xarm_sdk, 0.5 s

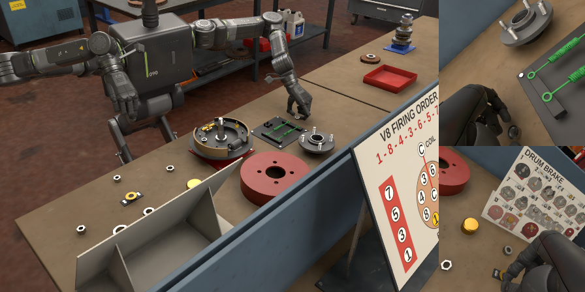R 418 -261 1041, 0 0 -100, 100 -2 0, 0, tips 14 39 124, 17 51 125, 6 44 68, -10 41 61, -21 40 55. L 467 396 823, 3 0 -100, -99 -13 -3, 16, tips 17 -25 106, 17 -68 107, 6 -44 75, -10 -40 66, -21 -39 59. Base. Camera 1410 -585 1639, -69 44 -58, 55 83 -3
right.set_servo_cartesian([417.8, -261.1, 1040.8, 180.0, -0.1, 88.7])
right.set_gripper_position(0)
right.move_thumb(14.5, 39.2, 124.2)
right.move_index(17.4, 50.7, 125.3)
right.move_middle(6.3, 43.5, 68.5)
right.move_ring(-9.6, 41.0, 61.0)
right.move_little(-21.0, 40.0, 54.8)
left.set_servo_cartesian([466.9, 395.6, 822.5, -178.3, -0.3, -82.7])
left.set_gripper_position(140)
left.move_thumb(17.1, -25.2, 106.4)
left.move_index(17.2, -68.5, 107.5)
left.move_middle(6.2, -43.6, 74.6)
left.move_ring(-9.6, -40.4, 65.7)
left.move_little(-21.5, -39.3, 59.4)
base.move(0.0, 0.0, 0.0)

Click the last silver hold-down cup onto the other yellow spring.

right.set_servo_cartesian([417.4, -261.3, 1040.9, 180.0, -0.2, 88.7])
right.move_thumb(15.0, 42.6, 123.3)
right.move_index(17.4, 47.1, 124.0)
right.move_middle(6.3, 43.5, 68.6)
right.move_ring(-9.7, 41.1, 61.0)
right.move_little(-20.7, 40.0, 54.6)
left.set_servo_cartesian([467.4, 395.8, 816.1, -178.3, -0.3, -82.7])
left.set_gripper_position(141)
left.move_middle(6.9, -43.7, 74.3)
left.move_ring(-9.6, -40.5, 65.4)
left.move_little(-21.3, -39.4, 59.4)
